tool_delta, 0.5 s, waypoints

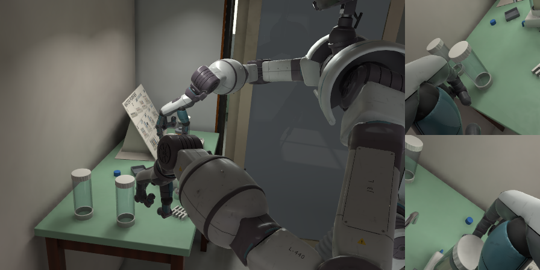R -92 463 1230, 0 100 0, -100 0 6, 38, tips 22 18 153, 21 98 155, 9 56 79. L -105 528 809, 0 100 0, 74 0 -67, 18, tips 24 -31 133, 25 -86 136, 9 -54 93. Base. Camera 663, 2 34 94, 100 -6 0

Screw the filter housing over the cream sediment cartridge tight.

R501502499500503409502t500499500i500501499m500499510 L499500501500500500501t500500500i500501499m500500500 B500500500
